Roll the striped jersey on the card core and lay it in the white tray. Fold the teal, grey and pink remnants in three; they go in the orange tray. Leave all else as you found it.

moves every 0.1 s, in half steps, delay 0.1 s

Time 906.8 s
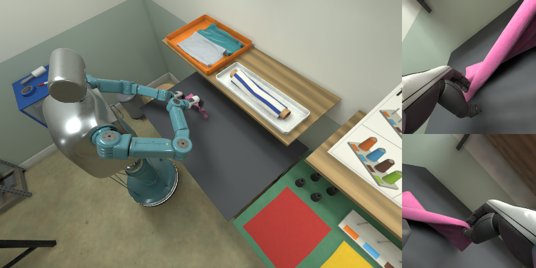C560 R462740438521597516576474560000t516543622i520558625m504557624e449695344 L426765469500600501454501411042t515482624i521424625m504425625e346717472

L499506504t501488498i500507499m500504499
L499504506t500496500i500504500m500504500
L501504506498500502500t500493499i500504500m500502500
L501504504t501488497i499509498m500505499
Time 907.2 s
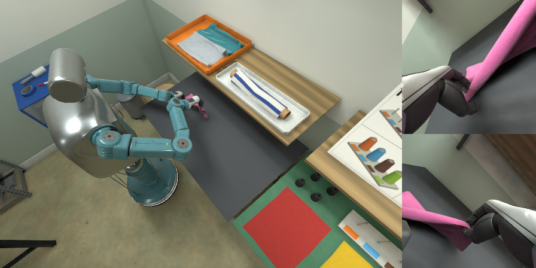C560 R462740438521597516576474560000t516543622i520558625m504557624e449695344 L426765470500600502454502411032t516475624i521429625m504428625e346717472

L501504504t500502501i500500501m500500501
L501504506t500501502i500502501m500503501
Lt499503502i500501501m500503501
L501504506t500497500i500503500m500504500
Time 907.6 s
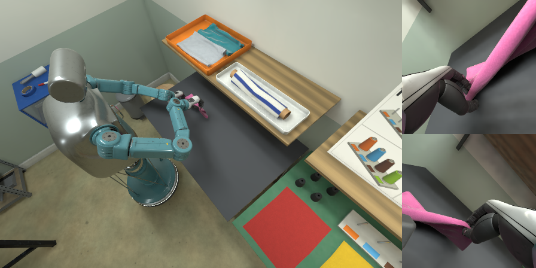C560 R462740438521597516576474560000t516543622i520558625m504557624e449695344 L427765471500600502454502411026t515474624i521434625m504432625e346716473

L501504508i500501500m500501500
L501504506t501489497i500505499m500502499
L501504506t500499500i500499501m500500501
L501504506t499498501i500502501m500503501
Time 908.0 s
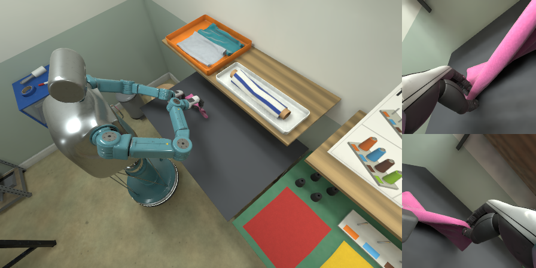C560 R462740438521597516576474560000t516543622i520558625m504557624e449695344 L427765472500600502454502411015t516467623i521439624m504435624e346716473

L501504506m500503501
L501504506t499497501i500502501m500504501
L501504506t500495500i500502501m500504500
L501504506t500494499i500503500m500505500
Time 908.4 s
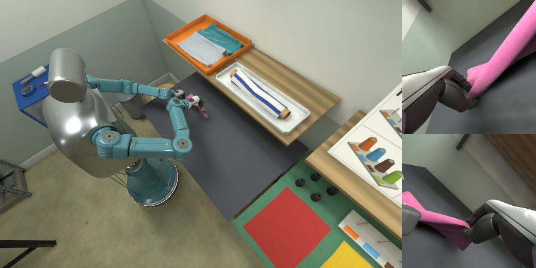C560 R462740438521597516576474560000t516543622i520558625m504557624e449695344 L428765473500600502454502411011t515467625i521443625m504439625e346716473

L501506506t500494499i500504500m500505500
L501504506t500495500i500503501m500505500
Li500503501m500505500
Lt500494500i500504500m500505500
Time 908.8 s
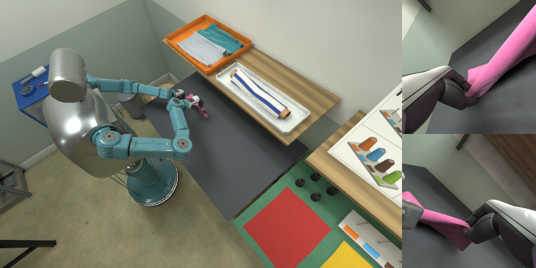C560 R462740438521597516576474560000t516543622i520558625m504557624e449695344 L428765474500600502454501411002t515463625i521448626m504444625e346715473

Lt500498499i500505499m500505500
Lm500506500
Lt501483494i499509496m500505497
Lt503470489i498516493m500507495
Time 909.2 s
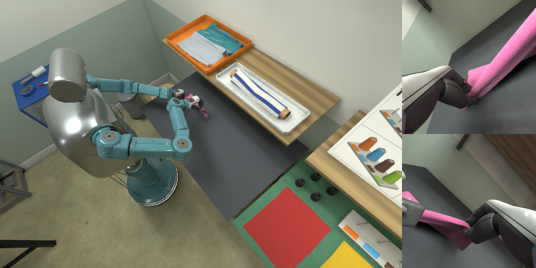C560 R462740438521597516576474560000t516543622i520558625m504557624e449695344 L429764474500600502454502411001t515466626i521450625m504448626e346715473

Lt504461482i497522489m501509494
hold
hold
hold
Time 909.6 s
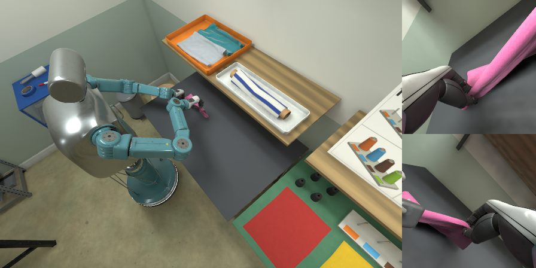C560 R462740438521597516576474560000t516543622i520558625m504557624e449695344 L428765474500600501454501411000t515463626i521449626m506448625e346715473

hold
hold
hold
hold
hold
hold
hold
hold
hold
hold
hold
hold
hold
hold
hold
hold
Rt502521490
hold
hold
hold
Ri500481492
hold
hold
hold
Rm501491496
Rt502521490
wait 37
L500500502502504500500
R502500498 L500494502504508499500
R503500496500498502500 L499486504504510497500
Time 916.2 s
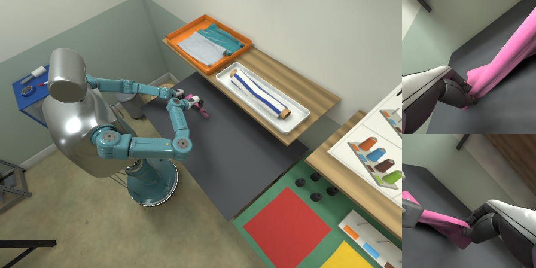C560 R462740438521597516576474560000t517543622i521557625m504557625e449695343 L428764474500600502453502412000t515463626i521449626m506448625e346715474

R501498494 L499480504507514495500
R501498496502500500500 L501474504507516495500
R501498496 L501472504507516495500
R501498496 L501470506507514495500
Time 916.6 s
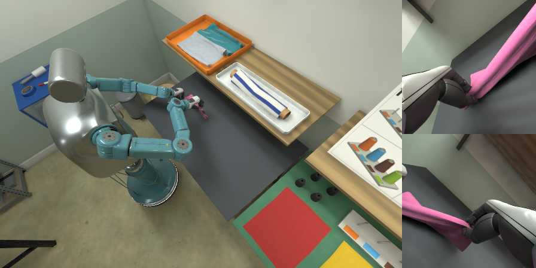C560 R462740437520597516576474560000t517543622i521557625m504557625e449695342 L429760475504600507444508417000t515463626i521449626m506448625e343714477

R501498496 L501472506507512495500
R501498496500500498500 L501472506507512495500
R501496496502502498500 L499472508507514495500
R500494498 L499470506507514493500
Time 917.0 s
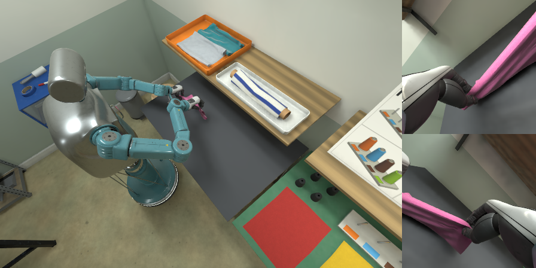C560 R463739436521596517576473560000t517543622i521557625m504557625e449695341 L429754477509599511437514424000t515463626i521449626m506448625e340713481

R500494498 L501470506507514493500
R500494498500500498500 L502472502507512495500
R501492496500502498500 L502472502505510495500e493484519
R499492496 L500470500505510495500
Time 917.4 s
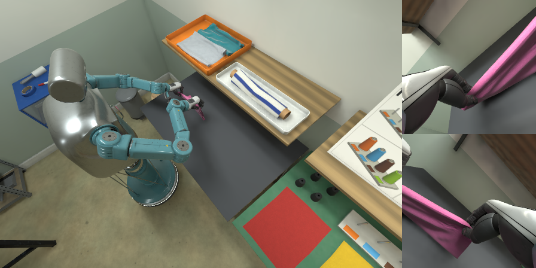C560 R463738436522596517576472559000t517543622i521557625m504557625e450695341 L429747478514598515431521431000t515463626i521449626m506448625e338710485

R498490498 L500470502504510497500
R500490498502500498500e504490499 L500470500503508496500
R501488496 L500470500503508496500
R499488496500502498500 L500472498503508494500
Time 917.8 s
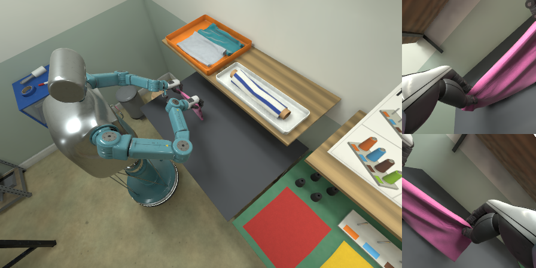C560 R463736435523596518576471558000t517543622i521557625m504557625e450693340 L430741478519597517427525436000t515463626i521449626m506448625e337708488

R499488496500502498500 L500472500505508495500
R500486498 L502472500504508497500
R500488498500500498500 L502474498503506496500
R498490498 L500480498503504496500
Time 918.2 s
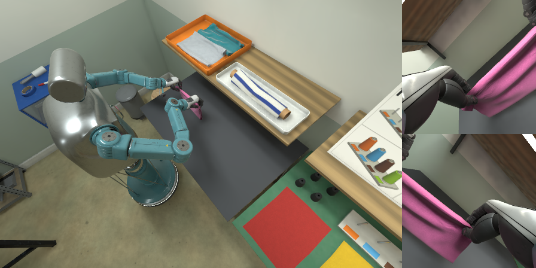C560 R463733434524595518576470557000t517543622i521557625m504557625e451692340 L430735478523596518424529442000t515463626i521449626m506449625e336706489

R500492498 L500488500502504498500
L500494500
R500500500502502500500 L500498500
hold
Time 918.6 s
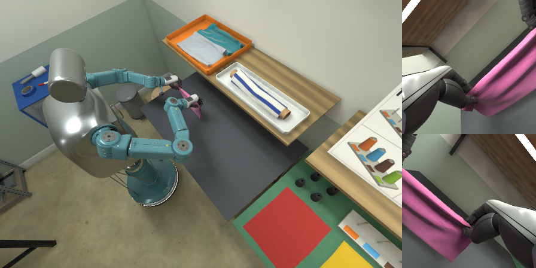C560 R463732434524595518576470557000t517543622i521557625m504557625e451692340 L430733477524595519423531444000t515463626i521449626m506449625e336706490

R500500500500500500500
hold
R500500500
hold
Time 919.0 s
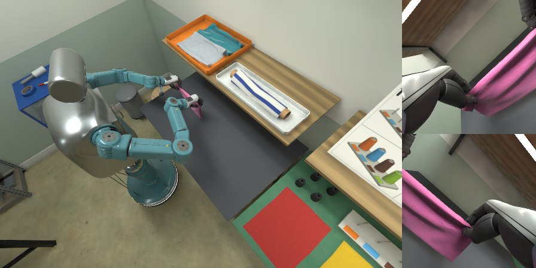C560 R462732434524595519576469557000t517543622i521557625m504557625e451692340 L430732478524595519423531444000t515463626i521449626m506449625e336706490

hold
hold
hold
hold
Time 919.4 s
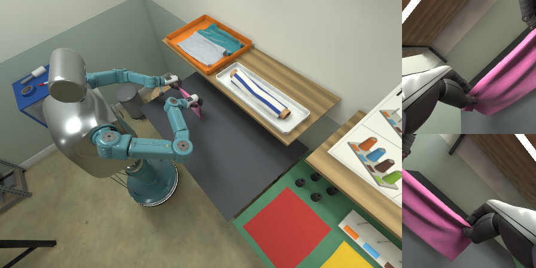C560 R462732434524595519576469557000t517543622i521557625m504557625e451692340 L430733478524595519423531443000t515463626i521449626m506449625e336706490

hold
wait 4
R495490495 L495490495
R487480490 L487480492
R480468487 L480466487
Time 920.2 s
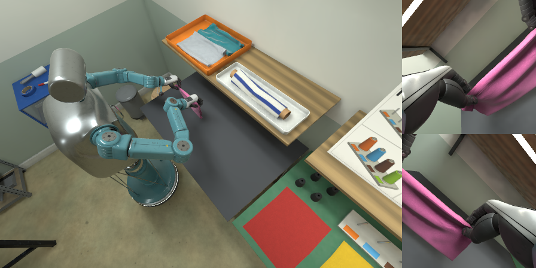C560 R461730433524595519576469557000t517543622i521557625m504557625e451692339 L429731477524595519423531444000t515463626i521449626m506449625e335705490

R476462483 L476458483498500500500
R472452480498500498500 L472448482e503482510
R472446480 L472442482e507478511
R474442482 L474440482e511478510
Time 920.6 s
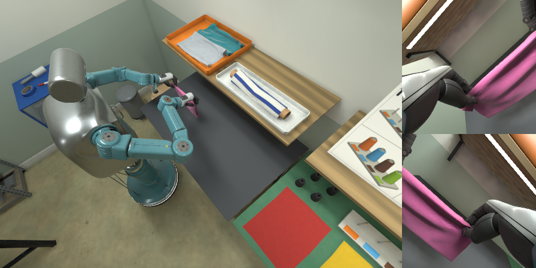C560 R456720429525595519576469557000t517543622i521557625m504557625e452688338 L423720473525595518424531443000t515463626i521449626m506449625e335702492

R478440485 L478438483500500500500e515478506
R480436487 L482436485e520476505
R482436487 L482434487e522474503
R482436487 L482434487e524472503
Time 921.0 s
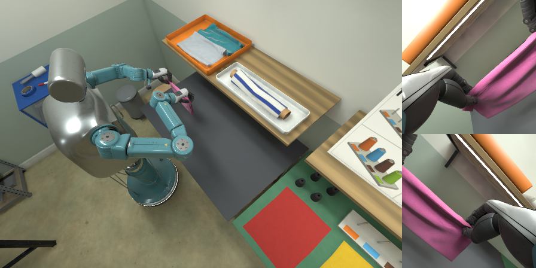C560 R451707426525595518576469557000t517543622i521557625m504557625e454683339 L419706469525595518424531443000t515463626i521449626m506449625e339697494

R483434488 L483434488e528470502
R485432490 L487432490e530466500
R487430492 L487432492e528460502
R489430492 L489432492e523444507
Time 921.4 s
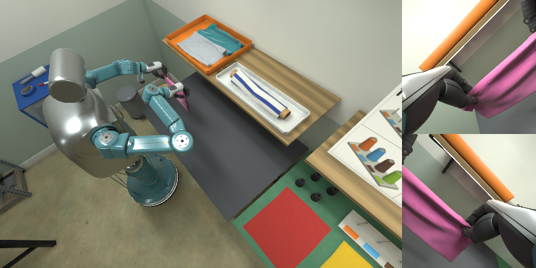C560 R448692424525595518576469557000t517543622i521557625m504557625e455675342 L416692467525595518424531443000t515463626i521449626m506449625e345690494

R491432493e504454513 L491432493e518426515
R495432495e505438507 L495430495e512416518
R496432499e504424501 L496432499e506414515
R498430500e499418496 L498430500e500414512
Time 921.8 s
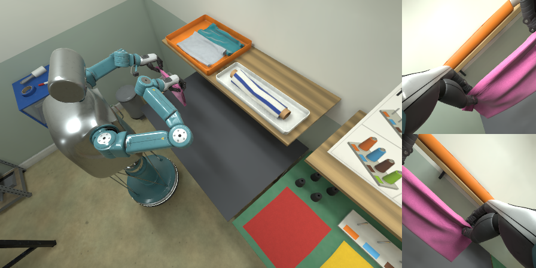C560 R447678423525595518576469557000t517543622i521557625m504557625e456663343 L414678466525595518424531443000t515463626i521449626m506449625e348674497

R498430498e495422493 L498430500e497414508
R498430498e493430493 L498430498e491414507
R498432500e489434492 L498432500e485416504
R498430500e488442498 L498430500e484416498
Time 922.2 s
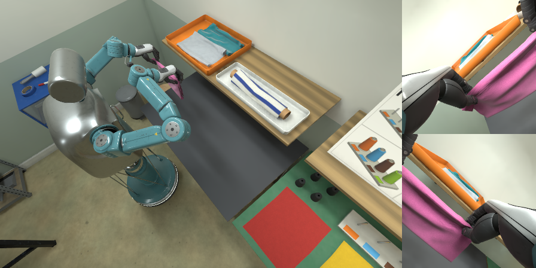C560 R446663423525595518576469557000t517543622i521557625m504557625e454647342 L414663466525595519424531443000t515463626i521449626m506449625e346655498

R498430500e486446496 L498430500e480420495
R500430500e482446498 L500430500e479422493
R500430500e484452498 L500430500e475426489
R500432500502500498500e485462504 L500430500500500498500e472426484
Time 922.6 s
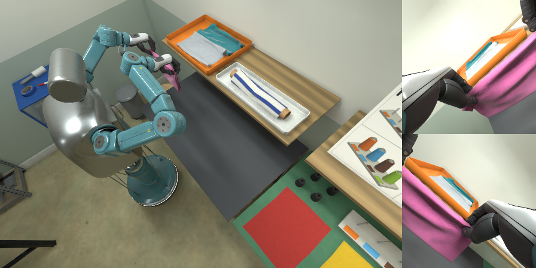C560 R446648423525595518576469557000t517543622i521557625m504557625e451636342 L414648466524595518424531443000t515463626i521449626m506449625e342639496

R502432502e485466506 L502432502503500496500e470428482
R504438503503500496500e484462502 L503436504503500496500e474444482
R505444505503500496500e480460495 L505444505503500496500e488462484
R508456503e484470496 L505458505e496476487
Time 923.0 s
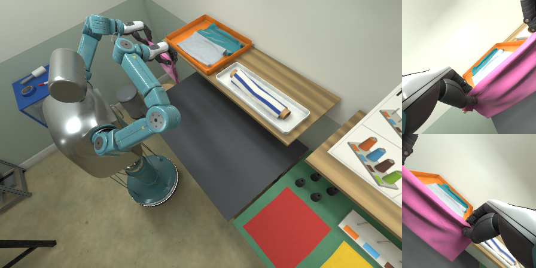C560 R446635423527594520575467557000t517543622i521557625m504557625e448628342 L415635467526594520424533443000t515463626i521449626m506449625e337626493

R506468503502500498500 L506468503
R504484503 L504484503500500498500
R502496502500500498500
R500500500 L500500500
